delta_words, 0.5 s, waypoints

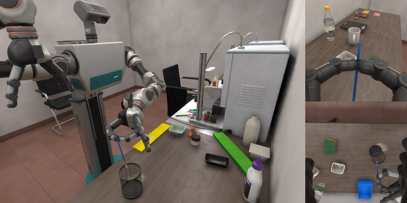R -330 129 429, 0 100 0, 51 0 86, 126, tips 0 -75 145, 23 74 147, 0 74 147, -23 74 147. L -118 275 383, -27 21 -94, -96 0 27, 0, tips 0 10 128, 23 -93 137, 0 -5 130, -23 -93 137. Base. Camera 538, -2 37 93, 100 5 0

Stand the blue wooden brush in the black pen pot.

R right 0t500500500 L right 6 down 47 away 6 tipaway 0t500495498i500497497m500508495r500503502 B500500500
